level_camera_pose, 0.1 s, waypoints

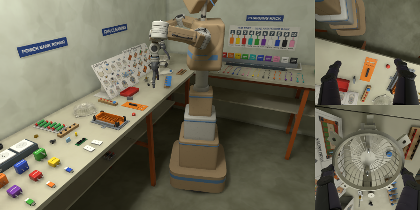R 18 589 2199, -2 100 -4, 91 0 -41, 126, tips 0 -83 141, 0 85 140. L -32 538 1400, -1 100 0, -18 0 -98, 126, tips 0 75 146, 0 -74 147. Base. Camera 1587, -2 46 89, 100 4 0
R505647800498600496591500459126t500500500i500500500 L492635600499600500482500402126t500500500i500500500 B500500500

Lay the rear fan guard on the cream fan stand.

R505648800498600496591501459126t500514505i500474509 L492635600500600501481501402126
